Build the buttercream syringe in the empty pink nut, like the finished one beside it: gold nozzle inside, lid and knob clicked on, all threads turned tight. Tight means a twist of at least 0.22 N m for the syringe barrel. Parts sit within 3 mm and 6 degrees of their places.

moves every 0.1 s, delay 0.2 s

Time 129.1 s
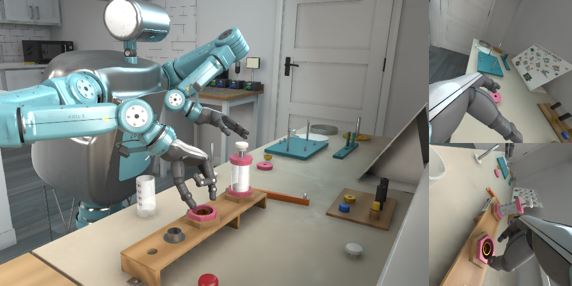C515 R496574421532589469575496566024t515520624i515574626m506543572e397530394 L520563519569543442446479419096t515512623i521394624m504394625e516496557

Ri500501500m500500501
Rt500493501i501509501m499501512
Rt500481502i502518501m498513534
Rt500472500i507527499m498542548
Rt500475497i504520498m500555539
Ri506514497m502550518
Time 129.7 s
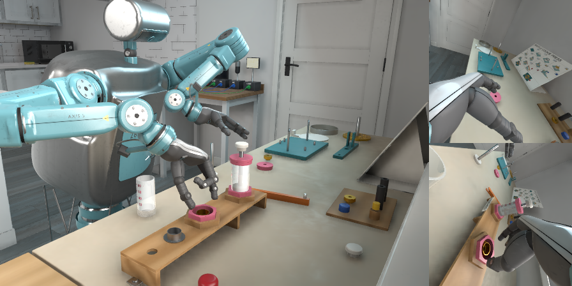C515 R496574421532589469575496566035t515513626i516583627m506544587e397530394 L520563519569543442446479419096t515512623i521394624m504394625e516496557

Rm502529503
Rm501513499
hold
Rt500499500
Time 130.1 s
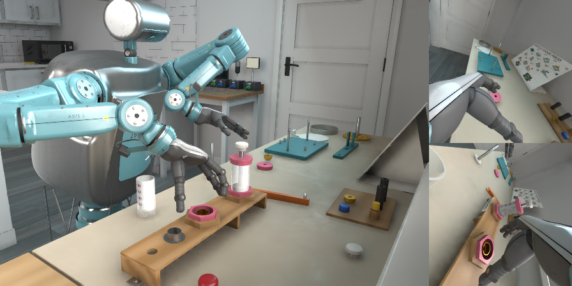C515 R496574421532589469575496566096t515489623i523604624m506601626e397530394 L520563519569543442446479419096t515512623i521394624m504394625e516496557

hold
R498499501500499501500t500511501i500491501m500494500
R495497503501496502500t500517501i500485501m500488500
R491495507501493504500i500485501m500487500
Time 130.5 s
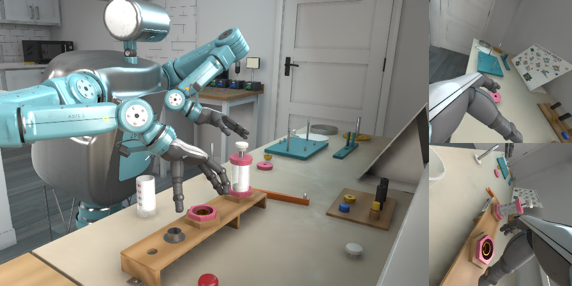C515 R496574421532589469575496567096t515488623i524605624m506606625e397530394 L520563519569543442446479419096t515512623i521394624m504394625e516496557

R486494510502490506500t500513500i500487500m500487500
R482493513502487507500t500506500i500494500m500487500
R480492515503485508500t500506500i500495500m500495500
R479492516503485508500t500503500m500495500
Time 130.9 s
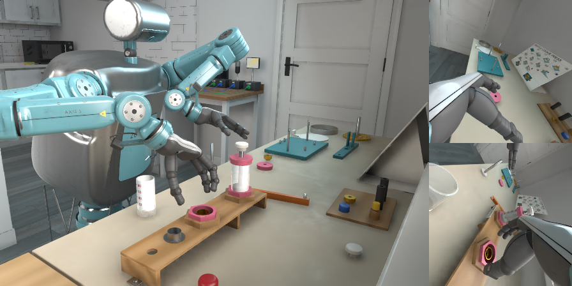C515 R491572425530592475566499575068t515506624i524587625m506591625e396528394 L520563519569543442446479419096t515512623i521394624m504394625e516496557

R479492515503485508500t500504500i500497500m501500500
R478493516503484508500t500501500i500499500m500499500
R479494516503484509500m500498500
R479494516503484509500
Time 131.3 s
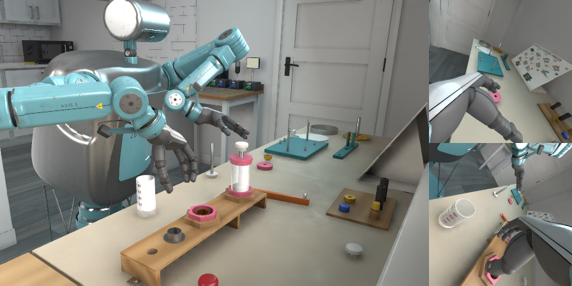C515 R482568431524596484548503588059t515511624i524583625m506585625e394525394 L520563519569543442446479419096t515512623i521394624m504394625e516496557

R479495515503485509500
R479496516503485509500
R479496516503485509500
R480497515503485508500
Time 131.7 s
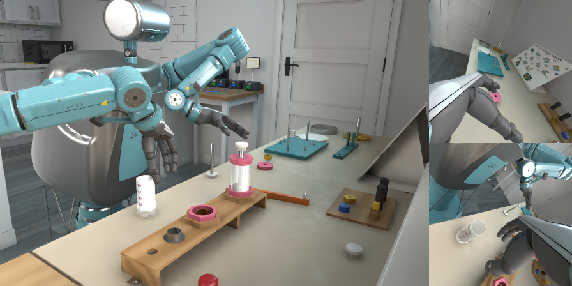C515 R472566439514599493526504597058t515511624i524583625m506583625e397529394 L520563519569543442446479419096t515512623i521394624m504394625e516496557

R482497514503486507500
R485498512502489506500
R489499509501492505500
R493500505501495503500
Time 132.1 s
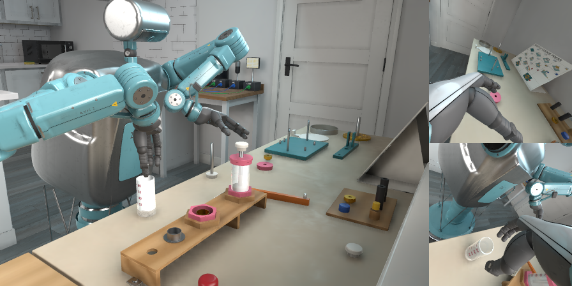C515 R464564445504600499504501600058t515511624i524583625m506583625e403536393 L520563519569543442446479419096t515512623i521394624m504394625e516496557

R497500502
R499500500500499501500
hold
hold
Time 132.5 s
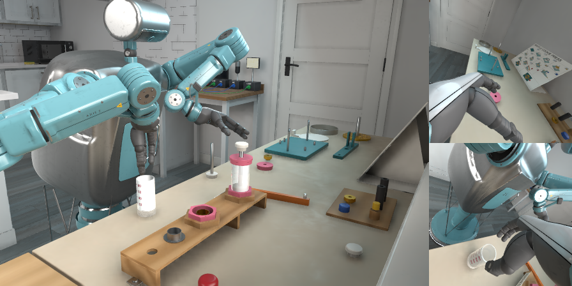C515 R461564447501600500498500600058t515511624i524583625m506583625e405538393 L520563519569543442446479419096t515512623i521394624m504394625e516496557

R500509501
R501518501
R501522500
R500521500501501500500t500503500i500497500m500497500
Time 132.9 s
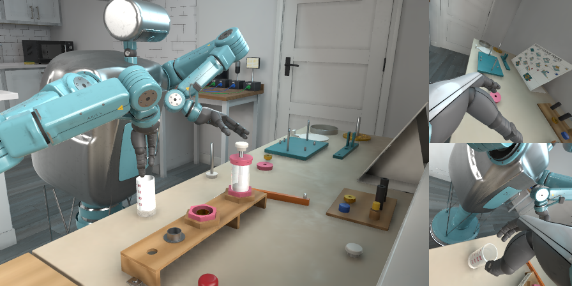C515 R461567447500600500498500600058t515511624i524583625m506583625e406539393 L520563519569543442446479419096t515512623i521394624m504394625e516496557

R500519500t500505500i500495500m500495500
R500515500500500500500t500505500
R500509499t500505500i500495500m500495500
R500503500t500504500i500495500m500495500
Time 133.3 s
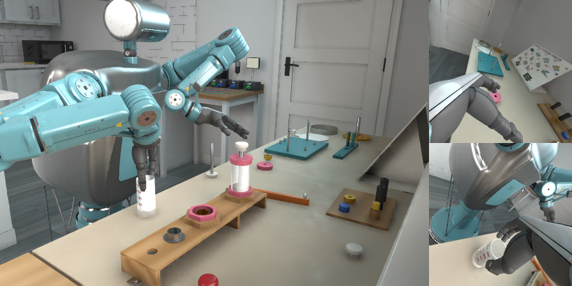C515 R461575447500600500498500600052t515514624i524580625m506580625e403539393 L520563519569543442446479419096t515512623i521394624m504394625e516496557

Rt500504500i500495500m500495500
Rt500504500i500495500m500495500
Ri500495500m500495500
Rt500499500i500498500m500501500
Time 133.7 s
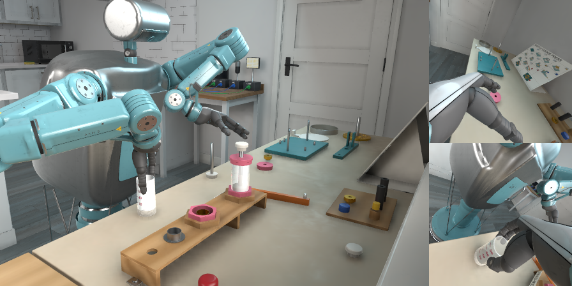C515 R461577447500600500498500600041t515518624i524574625m506574625e402539393 L520563519569543442446479419096t515512623i521394624m504394625e516496557

Rt500507499i500497499m500498499
Rt501516497i499494499m500494498
Rt502522495i499491498m500490497
hold
R500499500t502520495i499489497m500489497
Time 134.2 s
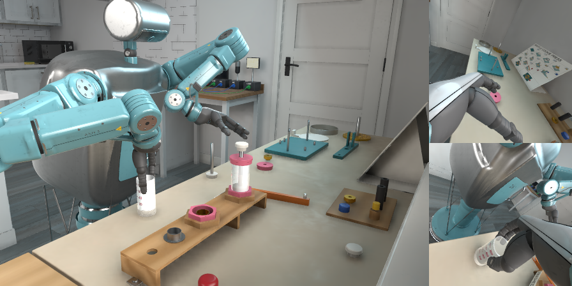C515 R461577447500600500498500600038t515519624i524572625m506573625e402539393 L520563519569543442446479419096t515512623i521394624m504394625e516496557

R500491500i499489498
R501482499
R506475496
R511472492
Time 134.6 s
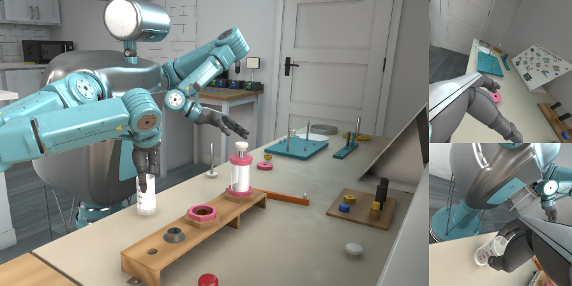C515 R461575447500600500498500600037t515521624i524572625m506572625e403539393 L520563519569543442446479419096t515512623i521394624m504394625e516496557

R520470485e530511500
R527469480
R532470477
R534473475e541498503
